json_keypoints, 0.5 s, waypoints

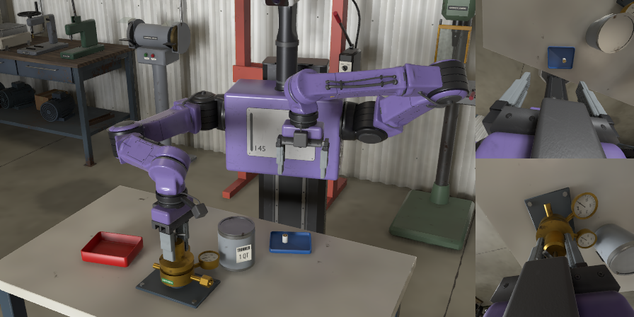R 581 -156 909, 0 0 -100, -96 28 0, 40. L 347 94 1030, 0 0 -100, 0 -100 0, 94. Base. Camera 1606 274 1607, -89 -24 -39, -26 97 -2
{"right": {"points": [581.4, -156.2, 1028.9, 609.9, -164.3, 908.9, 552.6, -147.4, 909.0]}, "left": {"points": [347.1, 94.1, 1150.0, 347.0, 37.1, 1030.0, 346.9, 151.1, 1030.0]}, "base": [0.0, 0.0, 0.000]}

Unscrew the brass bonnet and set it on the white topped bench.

{"right": {"points": [566.7, -165.3, 1097.4, 589.6, -174.2, 977.4, 543.6, -156.1, 977.5]}, "left": {"points": [370.4, 21.5, 1127.8, 396.0, -40.3, 1013.1, 403.0, 73.4, 1010.0]}}
